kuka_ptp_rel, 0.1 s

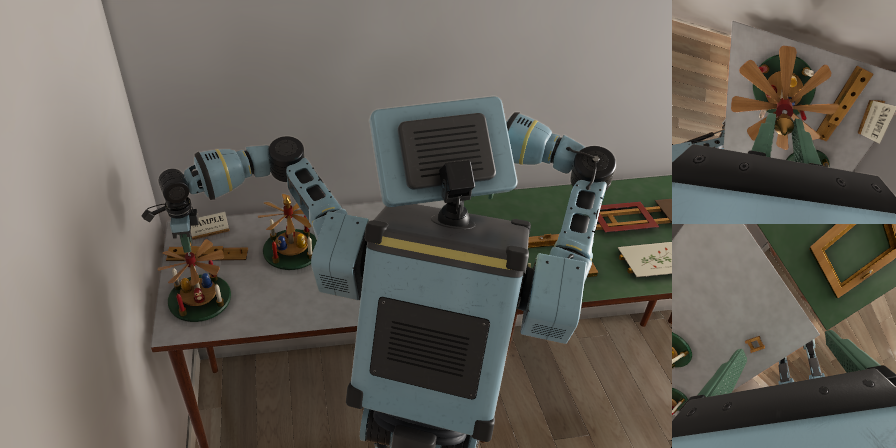R joints 137 12 -94 91 -67 91 -102, 449 0 316, 0 0 -100, 0 -100 0, 110. L joints 129 39 82 92 78 87 165, 102 735 227, 0 1 -100, 90 44 0, 24. Torso joints 438. Base. Camera -1053 -118 1462, 72 25 -65, 31 -95 -3

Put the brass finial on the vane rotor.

L: PTP_REL {A1 -0.14, A2 0.02, A3 0.27, A4 -0.04, A5 0.11, A6 -0.16, A7 0.07}
L: GRIP(20.1)
